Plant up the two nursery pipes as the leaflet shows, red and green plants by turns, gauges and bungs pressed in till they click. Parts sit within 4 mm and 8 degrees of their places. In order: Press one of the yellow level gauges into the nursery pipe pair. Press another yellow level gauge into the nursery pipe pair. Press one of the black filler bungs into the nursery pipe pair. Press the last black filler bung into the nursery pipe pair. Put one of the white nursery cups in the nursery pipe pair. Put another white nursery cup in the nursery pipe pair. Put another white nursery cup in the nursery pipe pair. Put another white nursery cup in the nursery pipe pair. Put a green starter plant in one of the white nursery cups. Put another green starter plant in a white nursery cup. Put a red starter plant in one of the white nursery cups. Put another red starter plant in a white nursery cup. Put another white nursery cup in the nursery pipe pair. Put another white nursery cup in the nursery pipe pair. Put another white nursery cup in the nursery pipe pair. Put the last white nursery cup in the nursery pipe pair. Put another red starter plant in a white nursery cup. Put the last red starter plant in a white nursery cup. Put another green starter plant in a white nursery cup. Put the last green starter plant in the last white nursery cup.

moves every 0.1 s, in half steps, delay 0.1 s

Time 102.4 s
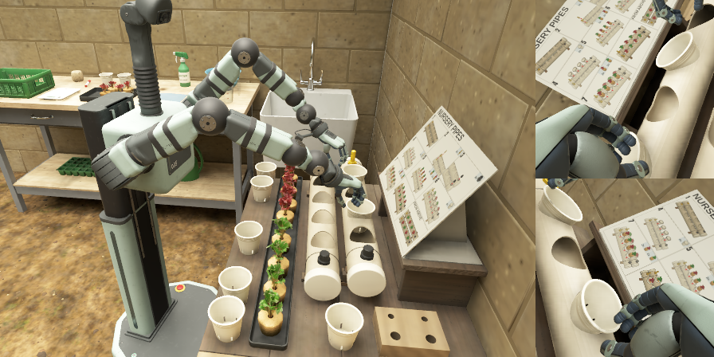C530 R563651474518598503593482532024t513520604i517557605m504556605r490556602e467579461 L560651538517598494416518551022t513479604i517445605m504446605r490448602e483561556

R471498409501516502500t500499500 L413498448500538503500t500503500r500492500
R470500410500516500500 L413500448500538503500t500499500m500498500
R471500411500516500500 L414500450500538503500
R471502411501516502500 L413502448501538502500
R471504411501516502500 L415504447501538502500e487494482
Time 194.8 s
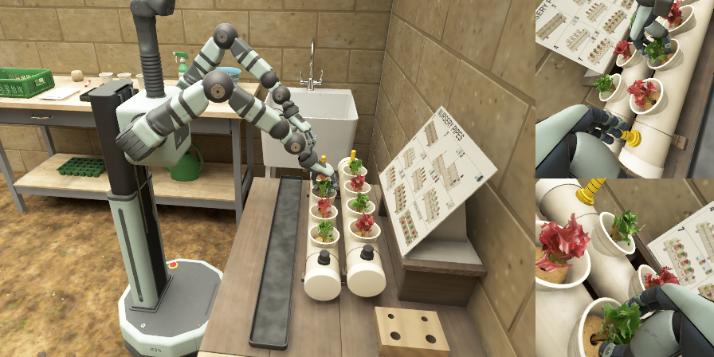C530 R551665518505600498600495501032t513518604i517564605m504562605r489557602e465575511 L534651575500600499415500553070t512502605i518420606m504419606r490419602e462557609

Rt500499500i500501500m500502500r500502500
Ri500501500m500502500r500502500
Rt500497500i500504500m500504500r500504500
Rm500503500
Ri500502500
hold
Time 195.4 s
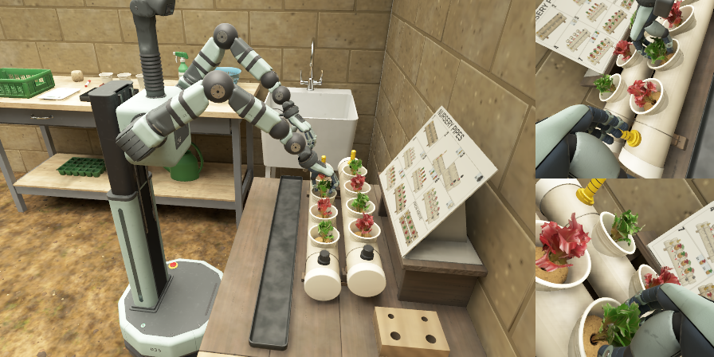C530 R551665518505600498600495501039t512516604i517568605m503566605r489561602e466575511 L534651575500600499415500553070t512502605i518420606m504419606r490419602e462557609

Rt500497500r500503500
R497494500t500493500i500504500m500504500r500509500 L497492500
R497488500t500490500i500508500m500508500r500512500 L497484500
R497480500t500489500i500510500m500510500r500513500 L494476500500498500500
R496474498t500489500i500510500m500511500r500511500 L492474499500494500500
R496462498i500506500m500507500 L487474500500492500500
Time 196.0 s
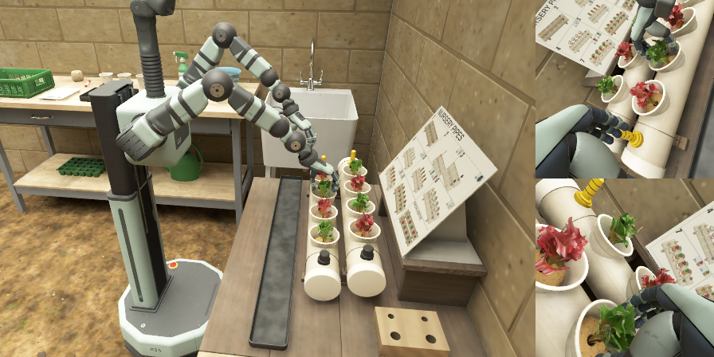C530 R551663518505600498600495501056t512506604i518576605m503573605r489574603e465574511 L534648575500600499415500552070t512502605i518420606m504419606r490419602e461556609

R497452500i500502500 L486474502500490500500
R497446500 L486478502500490500500
R494444500 L483482502502490499500
R474454501500502500500 L483488502502488499500
R449470505500504500500 L484488500499488498500
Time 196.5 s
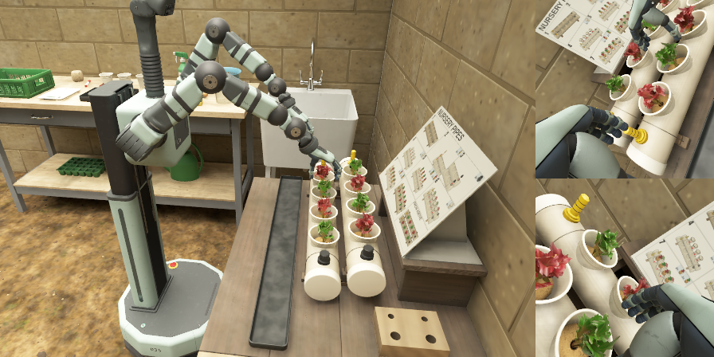C530 R550651518505600498600495501070t512498604i518581605m503580605r489581603e460568511 L531642576500600500411500545070t512502605i518420606m504419606r490419602e455552608

R422484507500506500500 L483490502500488500500
R407492509500508500500 L481492503500488500500
R402498508500508500500 L483496502500488500500
R400502510498508501500 L484496500500488500500
R402506508498508501500 L484498500500488500500
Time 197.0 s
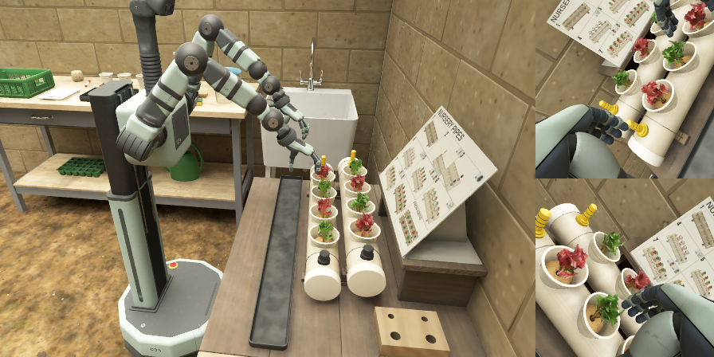C530 R531647520505600498600494495070t512498604i518581605m503580605r489581603e447556513 L527640576500600499406501534070t512502605i518420606m504419606r490419602e450549606

R403510510500508500500e458474494 L484496500500490500500
R407516509500508500500e467480492 L484496503500488500500
R413522506500506500500e478488496 L483498502500488500500
R436530505498504501500e500500494 L484502500500490500500
R460534506e516508497 L489504502500492500500
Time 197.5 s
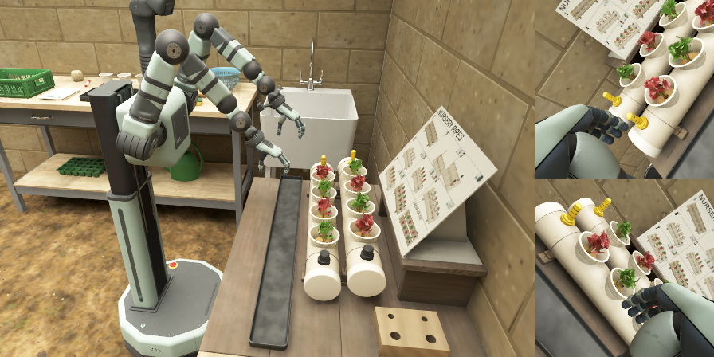C530 R506650523506600498599494489070t512498604i518581605m503580605r489581603e435549514 L523640577500600499403500524070t512502605i518420606m504419606r490419602e446548604

R481524503 L494504500
L497502500
R497500500
hold
hold
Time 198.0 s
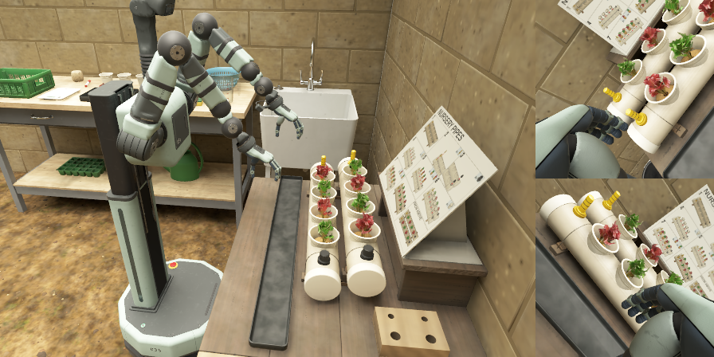C530 R501655524505600497599495488070t512498604i518581605m503580605r489581603e437550514 L522641577500600499402500520070t512502605i518420606m504419606r490419602e445547602

hold
hold
R500500500 L499500498
hold
hold
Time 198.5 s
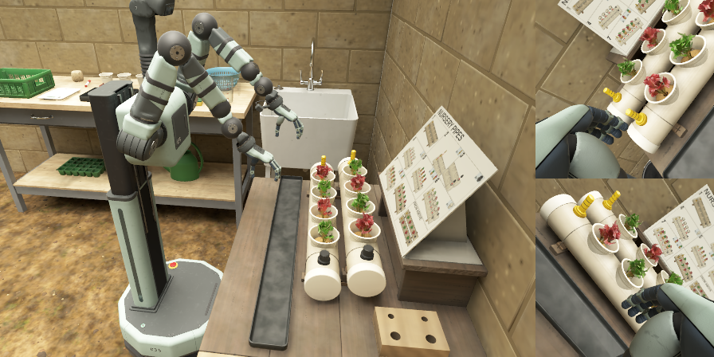C530 R501655524505600497599495488070t512498604i518581605m503580605r489581603e437550514 L522641577500600499402500520070t512502605i518420606m504419606r490419602e445547602

hold
hold
L497498500
hold
hold
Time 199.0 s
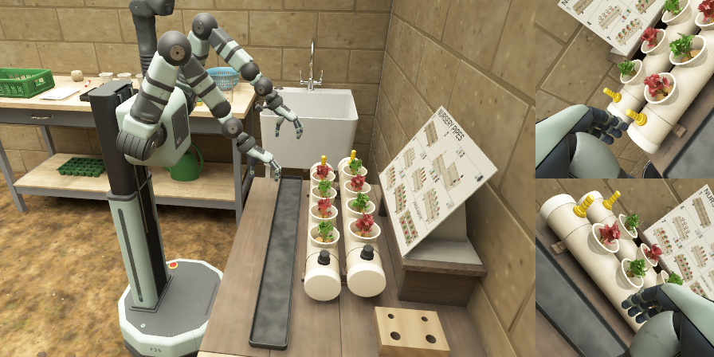C530 R501655524505600497599495488070t512498604i518581605m503580605r489581603e437550514 L521641576500600499402500520070t512502605i518420606m504419606r490419602e445547602

hold
hold
hold
hold
hold
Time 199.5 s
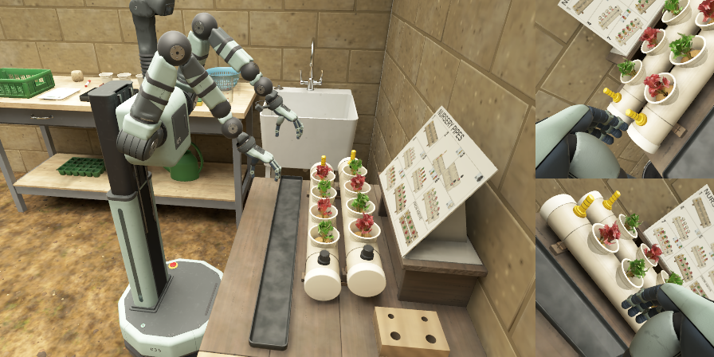C530 R501655524505600497599495488070t512498604i518581605m503580605r489581603e437550514 L521641576500600499402500520070t512502605i518420606m504419606r490419602e445547602

done
